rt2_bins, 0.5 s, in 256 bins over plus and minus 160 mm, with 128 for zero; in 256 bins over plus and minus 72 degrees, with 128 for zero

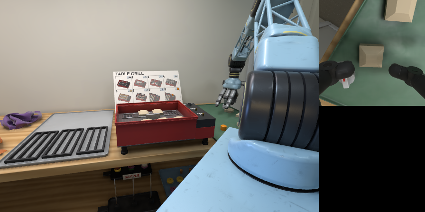R 334 -768 55, 1 4 -100, 13 99 4, 52, tips 0 -39 161, 30 121 160, 0 37 163, -30 124 157. Base. Camera 66 360 372, 57 -76 -30, -80 -60 0

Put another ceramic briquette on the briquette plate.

0 128 128 95 129 128 127 183 128 132 126 128 127 129 128 124 126 128 128 128 128 128 128
